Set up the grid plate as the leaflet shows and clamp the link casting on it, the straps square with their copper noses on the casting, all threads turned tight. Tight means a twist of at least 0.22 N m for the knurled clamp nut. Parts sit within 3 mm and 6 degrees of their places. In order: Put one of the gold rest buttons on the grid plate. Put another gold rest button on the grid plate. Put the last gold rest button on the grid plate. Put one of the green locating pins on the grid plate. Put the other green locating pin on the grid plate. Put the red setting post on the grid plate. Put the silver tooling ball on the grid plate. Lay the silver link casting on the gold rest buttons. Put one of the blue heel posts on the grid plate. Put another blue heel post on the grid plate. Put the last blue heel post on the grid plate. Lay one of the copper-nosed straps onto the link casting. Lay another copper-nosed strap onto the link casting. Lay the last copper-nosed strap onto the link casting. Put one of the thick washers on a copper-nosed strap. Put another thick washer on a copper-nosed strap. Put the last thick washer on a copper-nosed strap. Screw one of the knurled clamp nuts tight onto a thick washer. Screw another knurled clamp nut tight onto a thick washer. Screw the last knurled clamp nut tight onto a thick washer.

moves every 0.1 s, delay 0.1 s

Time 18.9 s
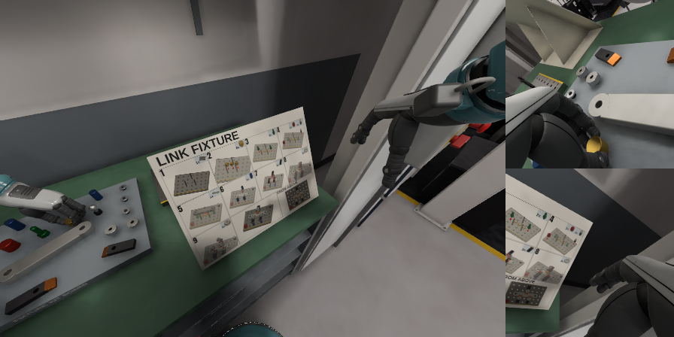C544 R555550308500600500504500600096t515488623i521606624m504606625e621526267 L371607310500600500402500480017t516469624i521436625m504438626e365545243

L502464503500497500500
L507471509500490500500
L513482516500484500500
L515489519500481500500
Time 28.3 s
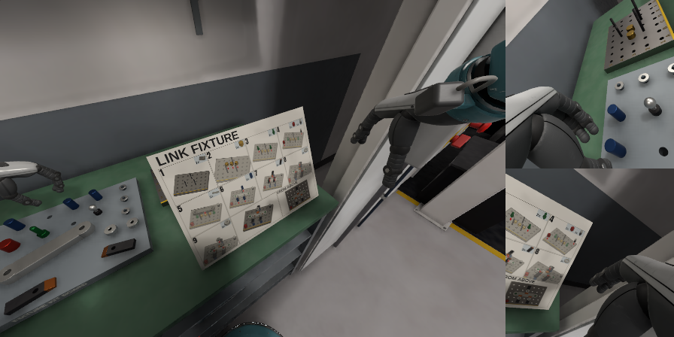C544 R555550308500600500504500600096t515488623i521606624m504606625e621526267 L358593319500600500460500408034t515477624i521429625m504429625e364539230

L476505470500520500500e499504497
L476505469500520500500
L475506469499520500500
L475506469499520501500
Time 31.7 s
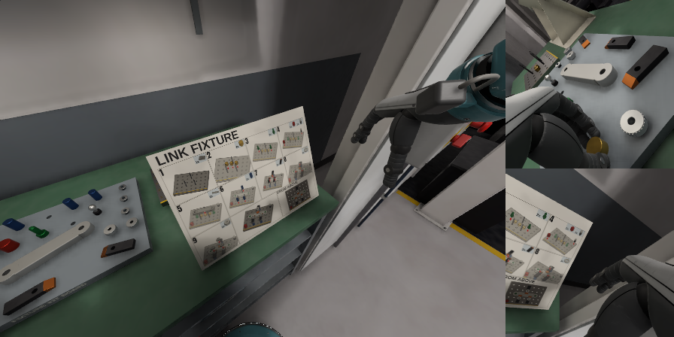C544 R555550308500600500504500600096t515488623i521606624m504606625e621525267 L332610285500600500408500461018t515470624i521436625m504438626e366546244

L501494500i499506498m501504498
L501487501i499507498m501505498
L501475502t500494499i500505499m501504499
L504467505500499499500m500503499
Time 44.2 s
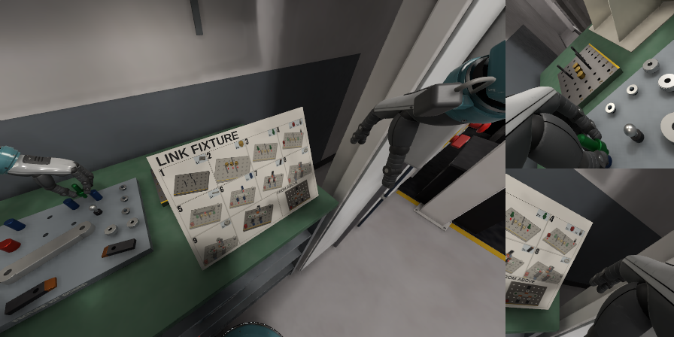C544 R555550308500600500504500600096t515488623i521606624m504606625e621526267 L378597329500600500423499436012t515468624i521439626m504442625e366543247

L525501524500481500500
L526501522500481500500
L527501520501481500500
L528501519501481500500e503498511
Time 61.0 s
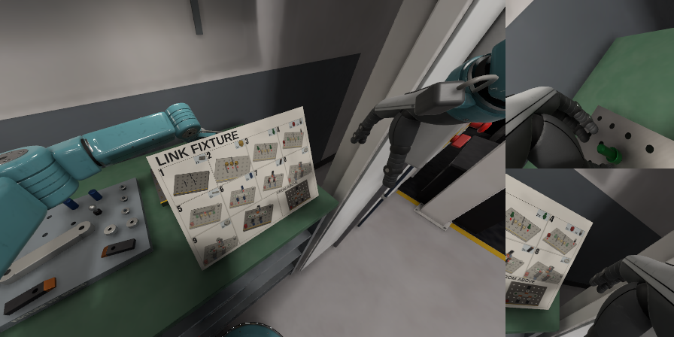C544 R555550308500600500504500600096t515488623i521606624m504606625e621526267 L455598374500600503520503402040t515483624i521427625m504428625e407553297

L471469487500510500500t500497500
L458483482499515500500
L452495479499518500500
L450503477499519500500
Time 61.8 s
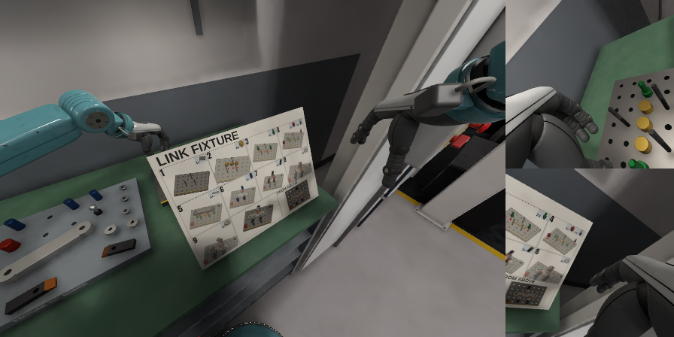C544 R555550308500600500504500600096t515488623i521606624m504606625e621526267 L421589358501600502476502403037t515479624i521427625m504428625e379547274

L452506473499519500500
L453506472499518500500
L454506470500518500500
L456506468500519501500
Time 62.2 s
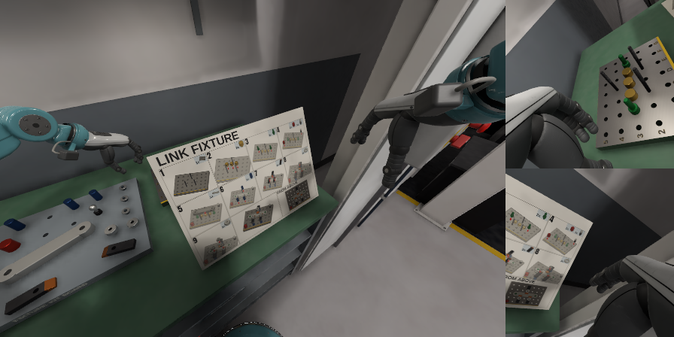C544 R555550308500600500504500600096t515488623i521606624m504606625e621526267 L399592345502600501448502414037t515479624i521427625m504428625e369546255

L457505467499519501500
L458506465499518500500
L459506464499518500500
L461506463499518501500
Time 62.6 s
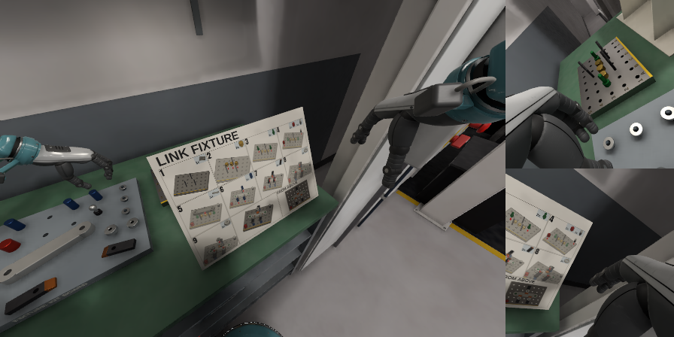C544 R555550308500600500504500600096t515488623i521606624m504606625e621526267 L383594332501600501430502429037t515479624i521427625m504428625e366544247

L462505462500517501500
L462505461500517501500
L462506460499517501500
L463506460499517501500
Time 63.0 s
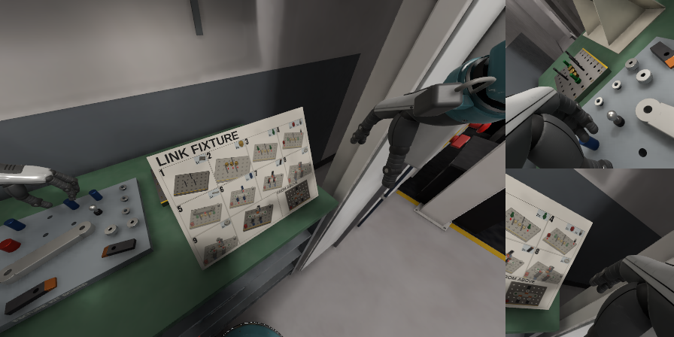C544 R555550308500600500504500600096t515488623i521606624m504606625e621526267 L364596314501600501413501451037t515479624i521427625m504428625e365542239

L463506460499517500500
L464507461499517500500
L466508463499516501500
L475511472499512501500
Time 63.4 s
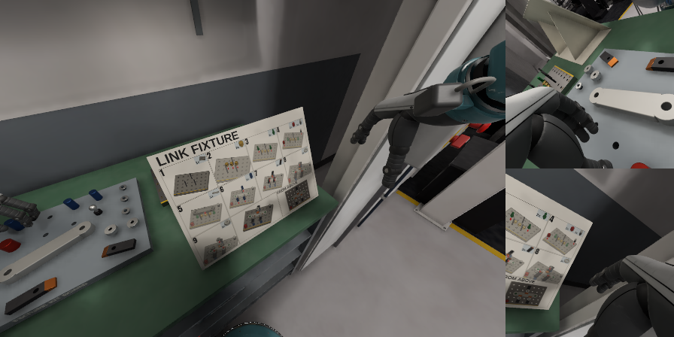C544 R555550308500600500504500600096t515488623i521606624m504606625e621526267 L351598300501600501404501471037t515479624i521427625m504428625e365542238

L485514483499507501500
L493510493499504501500
hold
L500501500
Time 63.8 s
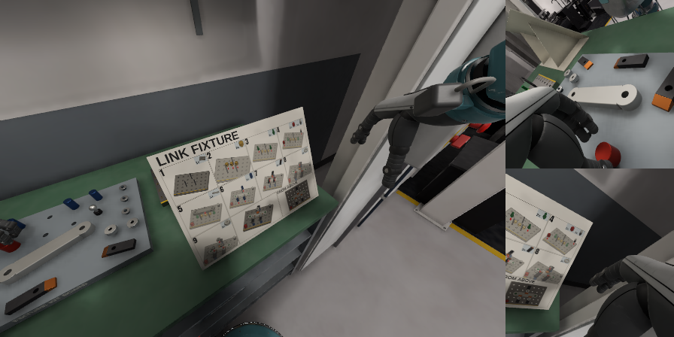C544 R555550308500600500504500600096t515488623i521606624m504606625e621526267 L345602293500600501402501480037t515479624i521427625m504428625e365543240

hold
hold
hold
L500507501t500498500i500502500m500501500
L500513502t500494499i500504499m501502499
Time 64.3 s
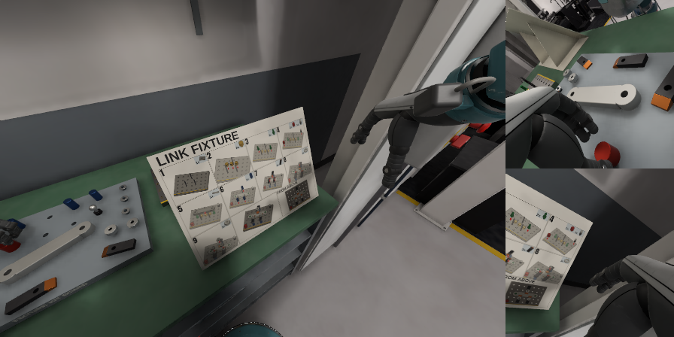C544 R555550308500600500504500600096t515488623i521606624m504606625e621526267 L345603293500600500402500480037t515479624i521427625m504428625e365543240

L500516502t500498500i500501500m500501500
L500514501t500501500
L500508499
hold
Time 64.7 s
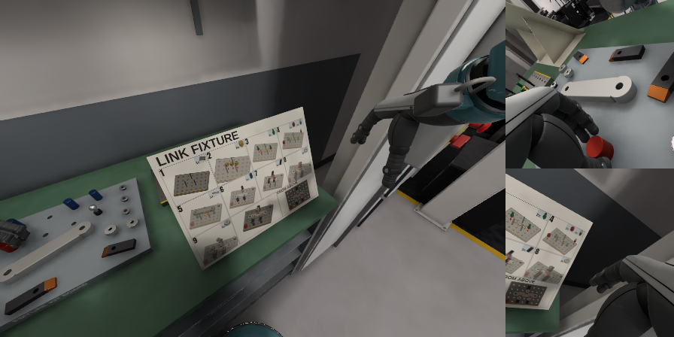C544 R555550308500600500504500600096t515488623i521606624m504606625e621526267 L345608294500600500402500480032t515476624i521429625m504429625e365545242

hold
hold
Lt500496500i500505500m500505500
hold
Lt500496500i500505500m500505500
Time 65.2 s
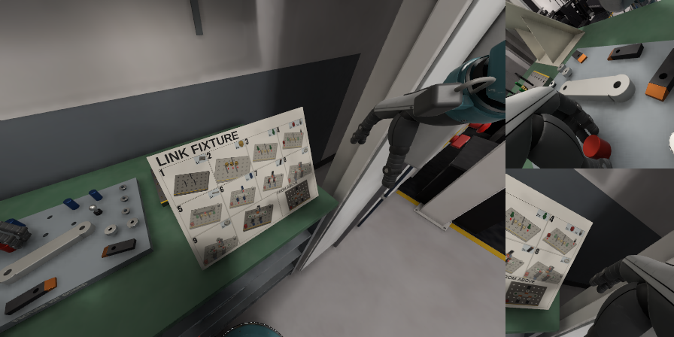C544 R555550308500600500504500600096t515488623i521606624m504606625e621526267 L345609294500600500402500480028t515475624i521432625m504432625e365545242

Lt500496500i500505500m500505500
Lt500496500i500505500m500505500
Li500505500m500505500
Lt500501500i499500500m500505500
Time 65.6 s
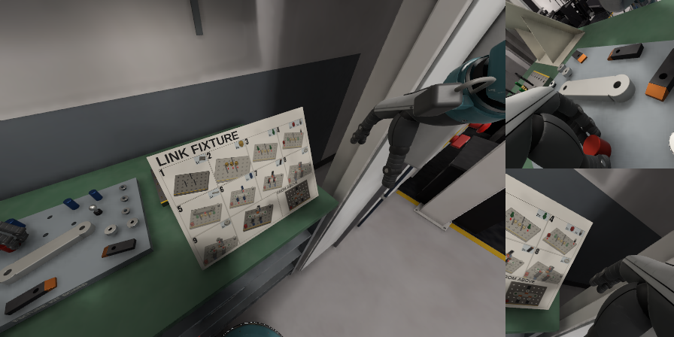C544 R555550308500600500504500600096t515488623i521606624m504606625e621526267 L345609294500600500402500480021t516473624i521436626m504437626e365545242

Lt500498499i500503499m500501499
Lt500493499i500505499m501501499
Lt500490498i500506498
L500497500m500502499
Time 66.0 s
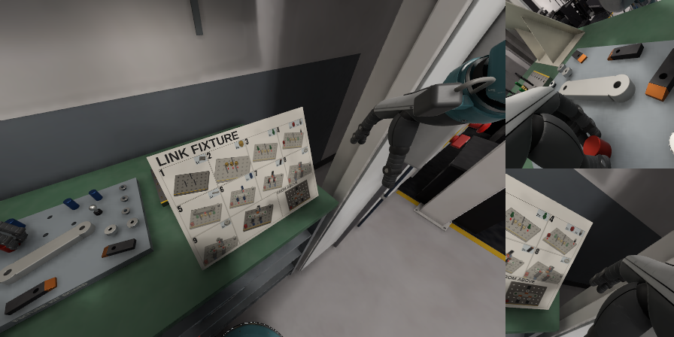C544 R555550308500600500504500600096t515488623i521606624m504606625e621526267 L345609294500600500402500480020t515473624i522437626m504438625e365545242

L500490501i499506498m500503499
L501479502
L504468505t501491498
L513467514499498500500
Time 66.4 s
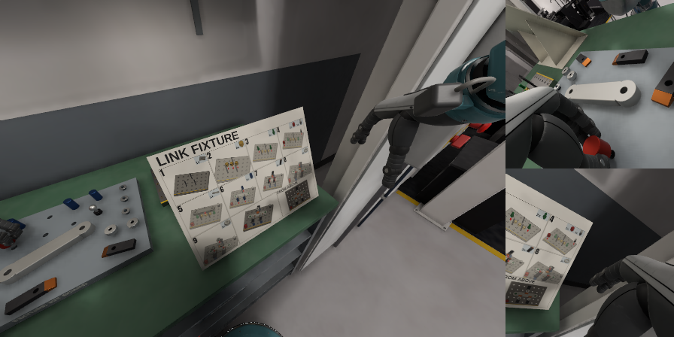C544 R555550308500600500504500600096t515488623i521606624m504606625e621526267 L345603294500600500402500480020t515472624i521437625m504438625e365544241

L526476528500497500500t502489498i500507499
L535487539500497500500t502488497i500508498m500504499
L538494543500497500500
L539497542500496499500t501489497
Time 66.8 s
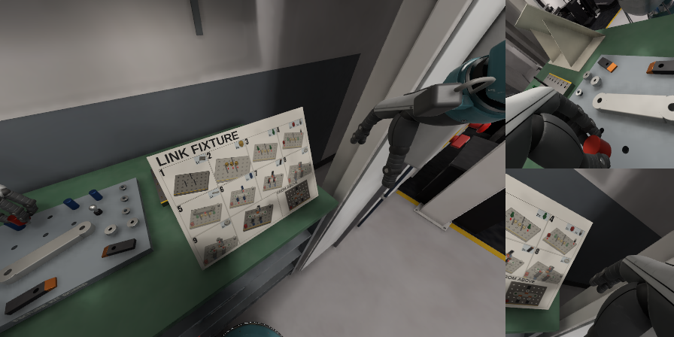C544 R555550308500600500504500600096t515488623i521606624m504606625e621526267 L356594307499600500403499476019t515472624i522437626m504438626e365543243

L541499539500496499500
L544499536501496500500
L547500532501496500500
L550500527501497500500
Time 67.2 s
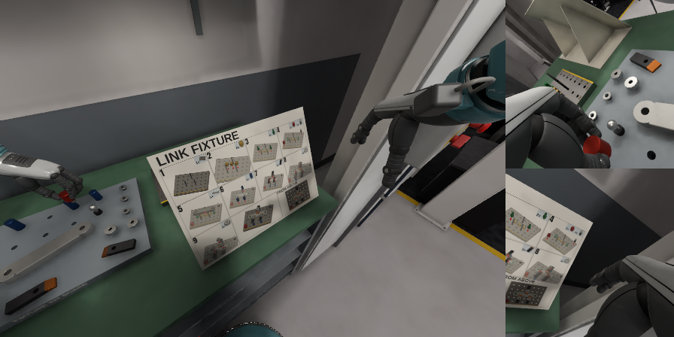C544 R555550308500600500504500600096t515488623i521606624m504606625e621526267 L374594323499600500404499471019t515472624i522438626m504439626e367546251

L553500523501497499500e504502512
L554499518500496499500e504502511
L555499513500496500500e504503510
L556500510501497500500e504503510
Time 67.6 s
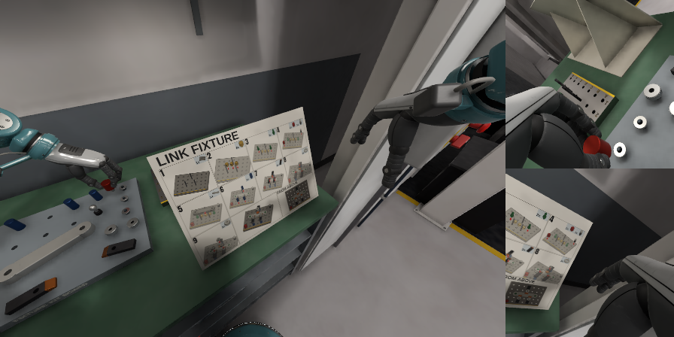C544 R555550308500600500504500600096t515488623i521606624m504606625e621526267 L397594332500600499406499466019t515472624i522438626m504439626e369548256

L557501508501497499500e505503512
L556505507500497499500
L553511506500497500500
L540518504500497500500
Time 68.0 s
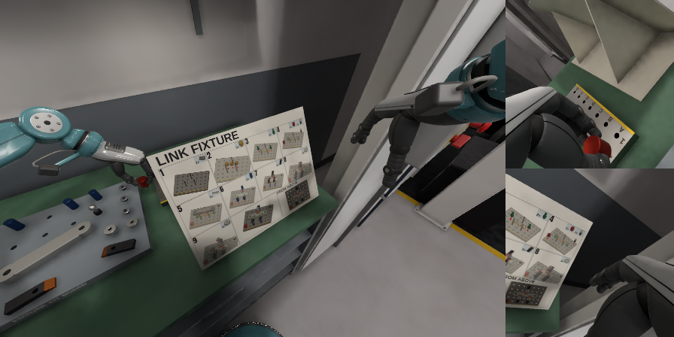C544 R555550308500600500504500600096t515488623i521606624m504606625e621526267 L421595335499600500408499462019t515472624i522438626m504439626e372549262

L519524502
L504521501
L499512500
hold
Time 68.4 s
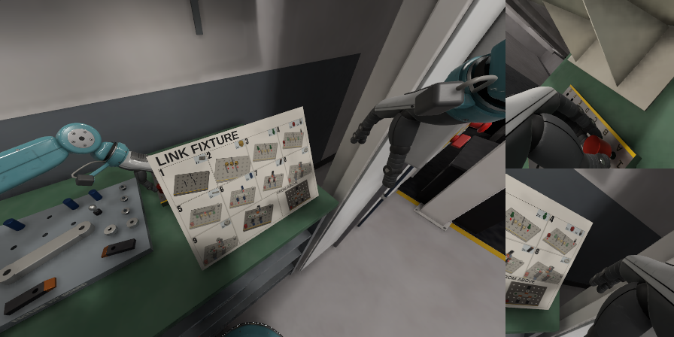C544 R555550308500600500504500600096t515488623i521606624m504606625e621526267 L429604336500600500408499460019t515472624i522438626m504439626e374554265

hold
L500500500
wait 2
L501502499
L501504499501500499500
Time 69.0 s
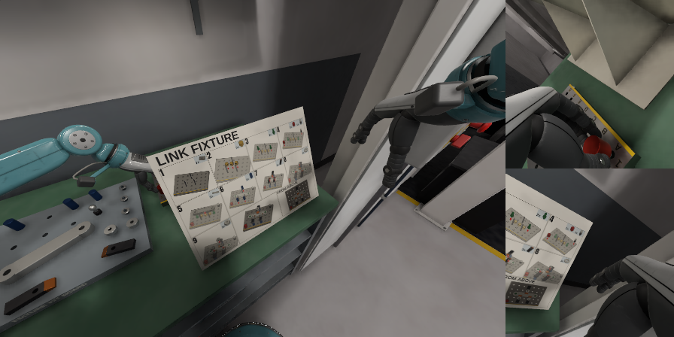C544 R555550308500600500504500600096t515488623i521606624m504606625e621526267 L429605336500600500408500460019t515472624i522438626m504439626e374554265

L501506500
L500507500
L500509500
L500511500
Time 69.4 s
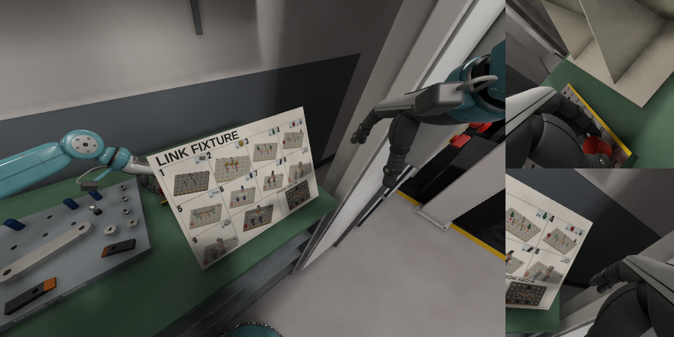C544 R555550308500600500504500600096t515488623i521606624m504606625e621526267 L429607336501600501408501460019t515472624i522438626m504439626e374554265

L500507500
hold
L500501500
hold
Lt502492498i499506498m500503499
Lt501497500i500502500m500501500
Lt500501500i500499500m500499500
Lt500501500i500499500m500498500
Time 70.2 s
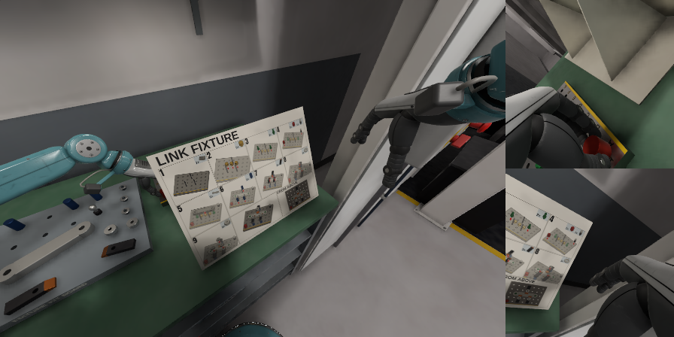C544 R555550308500600500504500600096t515488623i521606624m504606625e621526267 L429609336501600501408501460021t516473625i522437626m504438626e374555265

Lt500502500i500498500m500498500
L500501500t500502500i500498500m500497500
Lt500505500i500493500m500493500
Lm500493500
Lt500502500
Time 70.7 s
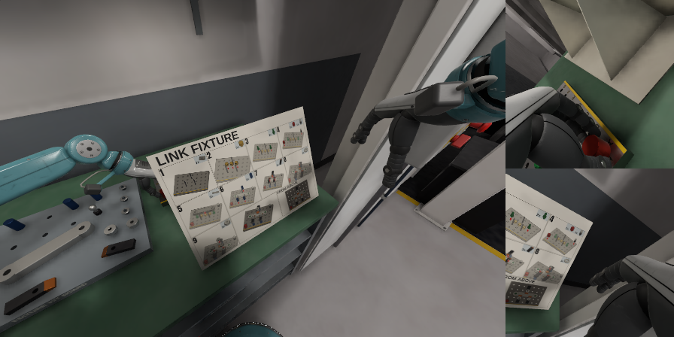C544 R555550308500600500504500600096t515488623i521606624m504606625e621526267 L429610336500600500408501460027t515476625i522434626m504434626e374556265

hold
Lt500499500
hold
L500498500
L500487500
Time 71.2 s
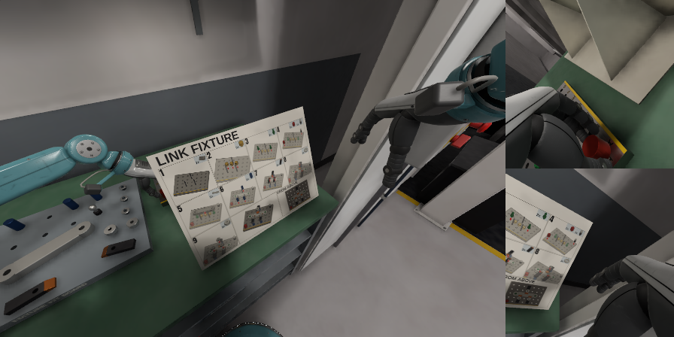C544 R555550308500600500504500600096t515488623i521606624m504606625e621526267 L429609336500600500408501460033t515477625i522429626m504429626e374555265

L497475499
L483472494
L467476487
L455484483
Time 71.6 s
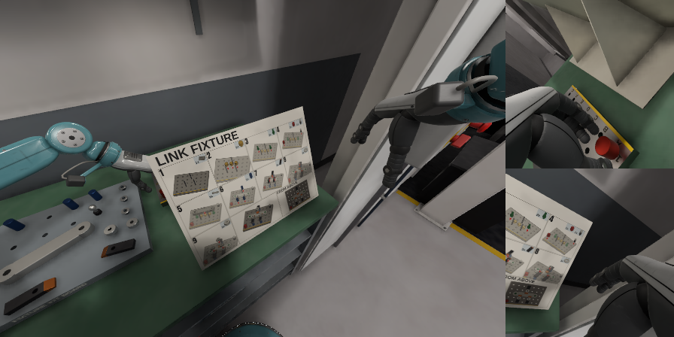C544 R555550308500600500504500600096t515488623i521606624m504606625e621526267 L424600334500600501409501460033t515477625i522429626m504429626e373553263

L451493481
L449498481
L449500481
L450501481
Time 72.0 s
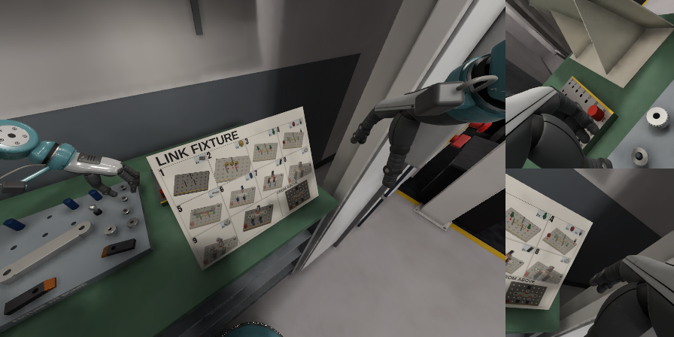C544 R555550308500600500504500600096t515488623i521606624m504606625e621526267 L401597325501600501408501460033t515477625i522429626m504429626e367546248

L453502482499501501500
L463504486
L475507491
L487505495
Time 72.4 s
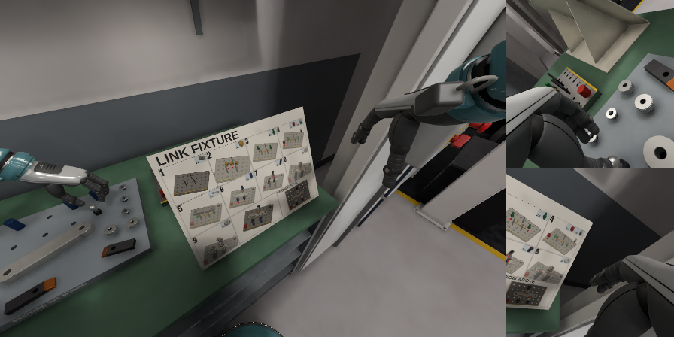C544 R555550308500600500504500600096t515488623i521606624m504606625e621526267 L385599319500600500408500461033t515477625i522429626m504429626e365544243

hold
hold
hold
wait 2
L501501501
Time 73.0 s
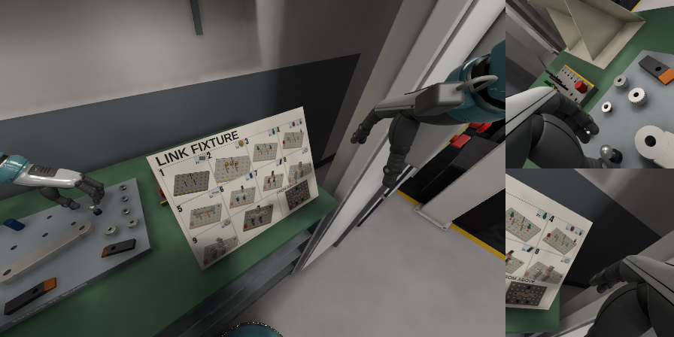C544 R555550308500600500504500600096t515488623i521606624m504606625e621526267 L383599319500600500408500461033t515477625i522429626m504429626e365544243

hold
hold
hold
L500511499t500497499i499503499m501502499
L500523499t500493499i499506499m501503499
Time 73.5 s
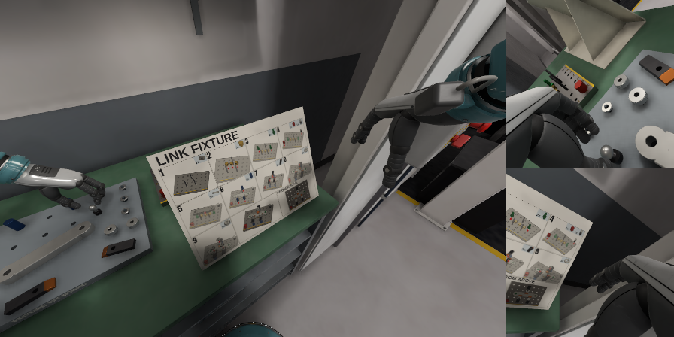C544 R555550308500600500504500600096t515488623i521606624m504606625e621526267 L384599319500600500408500460033t515477625i522429626m504429626e365544243

L500527499t500498500i500502500m500501500
L500523500500499500500t500496500i500503500m500501500
L500513500t500501500i500499500m500501500
L500505500
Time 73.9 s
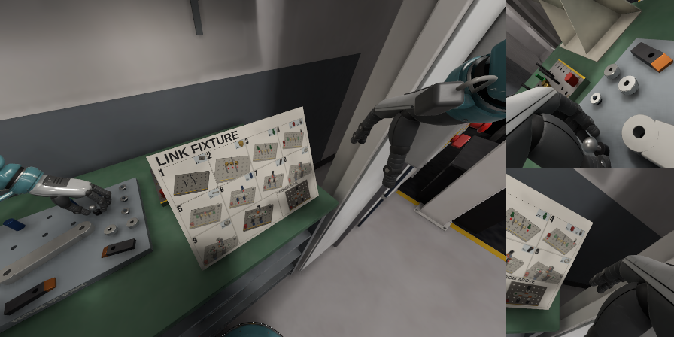C544 R555550308500600500504500600096t515488623i521606624m504606625e621526267 L384609319500600500408500460026t516473624i521433625m504431625e366546244

Li500499500
hold
Lt500499500i500502500m500502500
Lt500496500i500504500m500505500
hold
Li500504500m500505500
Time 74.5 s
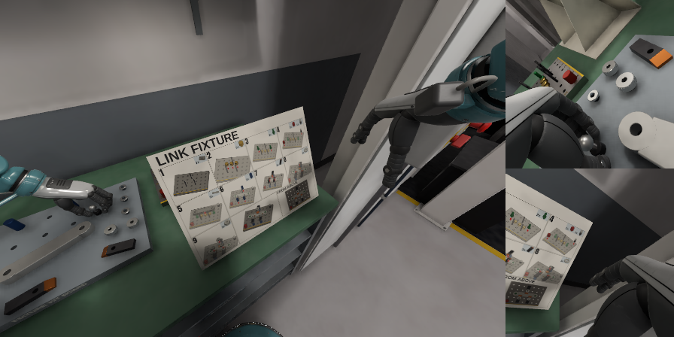C544 R555550308500600500504500600096t515488623i521606624m504606625e621526267 L384610319500600500408500460023t516473624i521434625m504434625e365546244

Lt499497500i500504500m500505500
Li500504500m500505500
Lt500497500i500505500m500505500
Lt500499500i500505500m500505500
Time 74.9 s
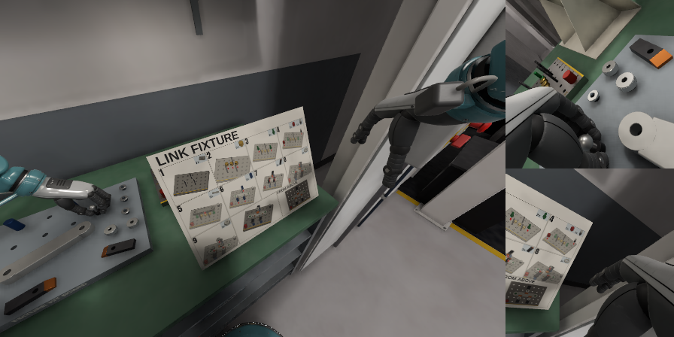C544 R555550308500600500504500600096t515488623i521606624m504606625e621526267 L384610319500600500408500460014t515469624i521439625m504441625e365546244

Li500501500m500500499
Lt500495499i500502499m500500499
Lt501490498i500504498m500501499
Lt501489497i500506498
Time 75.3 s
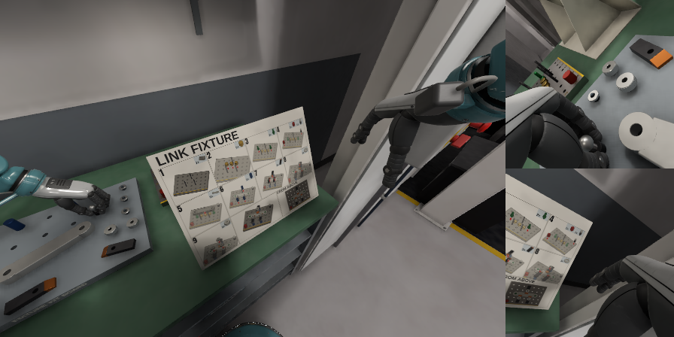C544 R555550308500600500504500600096t515488623i521606624m504606625e621526267 L384610319500600500408500460013t515469624i521441626m504442625e365546244

L500500500i499507498m500504499
L500495500t501490497
L500487500
L501475501i500508497
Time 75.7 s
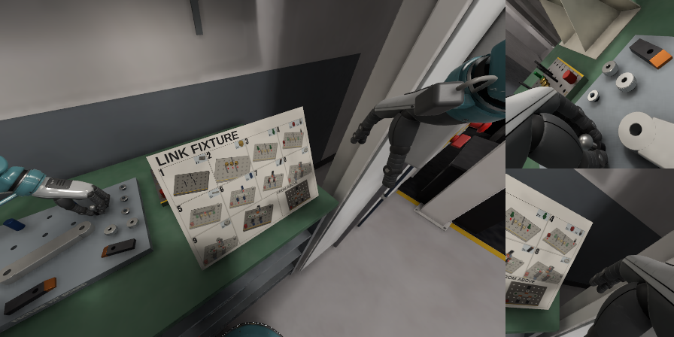C544 R555550308500600500504500600096t515488623i521606624m504606625e621526267 L384610319500600500408500460011t515467624i521441626m504442625e366546244

L503465503
L510460510500497499500
L517460519500493499500
L526469529500490500500e504500519
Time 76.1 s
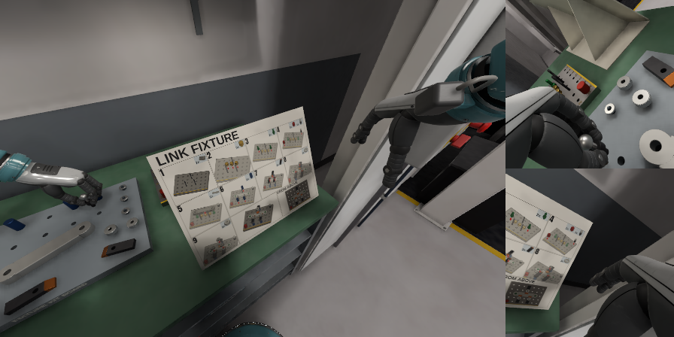C544 R555550308500600500504500600096t515488623i521606624m504606625e621526267 L385596320500600500409500458010t515467624i522441625m504443625e365544243

L532480535500487500500
L535490539500486500500
L536497540500486500500
L537499541501486500500
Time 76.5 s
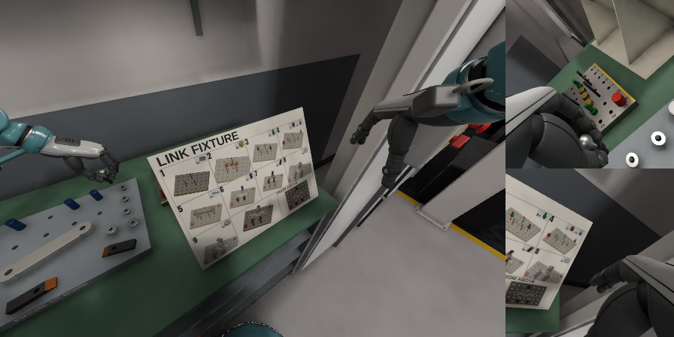C544 R555551308500600500504500600096t515488623i521606624m504606625e621526267 L398588334500600499418500443010t515467624i522441625m504443625e368546254

L537499540501485500500
L537499540501485500500
L536500540500486500500e522502536
L536501540500486500500e524500534
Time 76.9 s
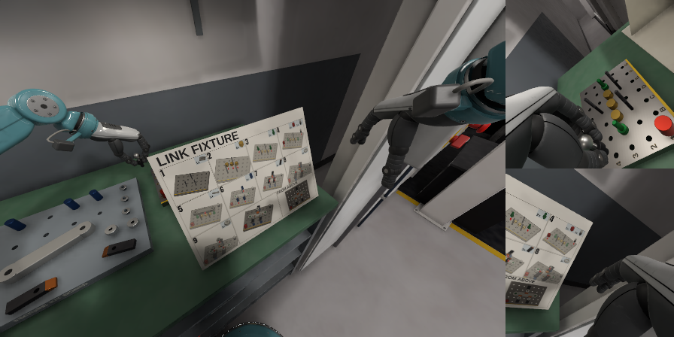C544 R555550308500600500504500600096t515488623i521606624m504606625e621526267 L416587353500600500433500425010t515467624i522441625m504443625e378549272

L536500540501485500500e527499534
L537500539501485500500
L536500540501486500500
L536502540501486500500
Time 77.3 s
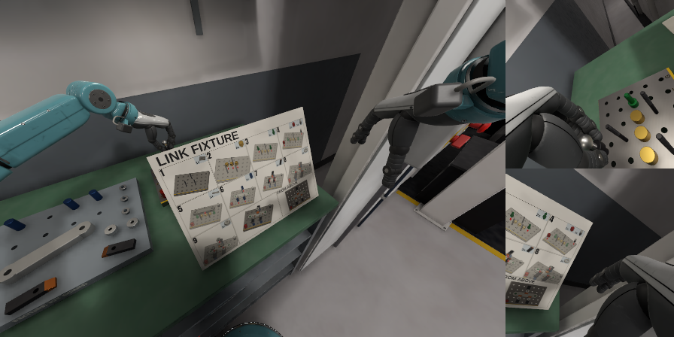C544 R555550308500600500504500600096t515488623i521606624m504606625e621526267 L431587370500600499451500413010t515467624i522441625m504443625e391549287

L536503540501486500500
L535508539501486501500
L533515537500486501500
L527529529500489500500
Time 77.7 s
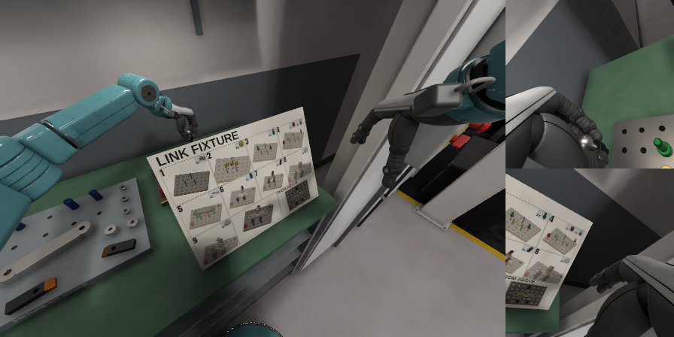C544 R555550308500600500504500600096t515488623i521606624m504606625e621526267 L445588385501600500467500406010t515467624i522441625m504443625e406548297

L519538521501492500500
L508538511
L502530504
L499519500
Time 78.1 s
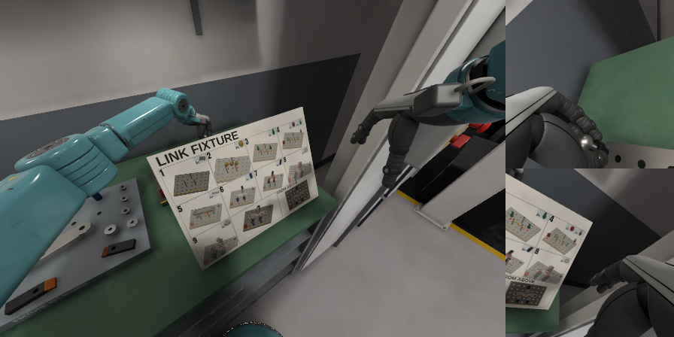C544 R555550308500600500504500600096t515488623i521606624m504606625e621526267 L453602394500600500478500402010t515467624i522441625m504443625e424553302

hold
hold
L499501500
hold
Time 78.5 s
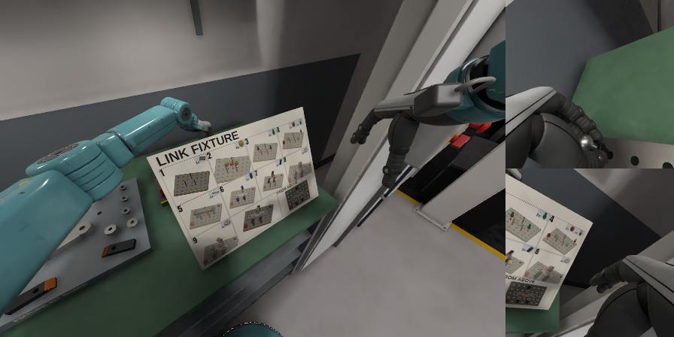C544 R555550308500600500504500600096t515488623i521606624m504606625e621526267 L453606394500600500478500402010t515467624i522441625m504443625e424554302

hold
L501502499501500501500
L501505498
L500507498
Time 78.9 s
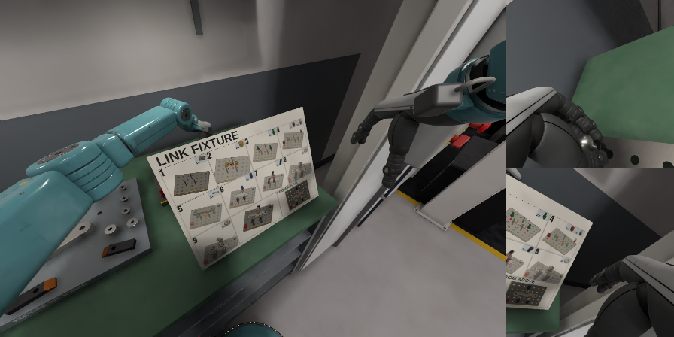C544 R555550308500600500504500600096t515488623i521606624m504606625e621526267 L453606394500600501478501402010t515467624i522441625m504443625e424555302

L500507500
L500509500
L501511500
L500508500
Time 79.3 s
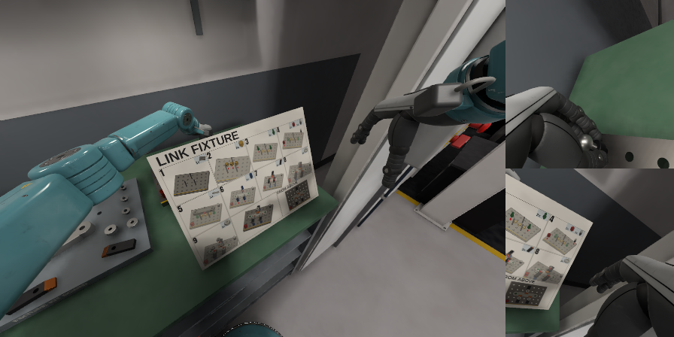C544 R555550308500600500504500600096t515488623i521606624m504606625e621526267 L453610394500600501478501402010t515467624i522441625m504443625e424557302

hold
hold
Lt500495499i499503499m500502499
Lt500501500i500501500m500501500
Li500499500m500499500
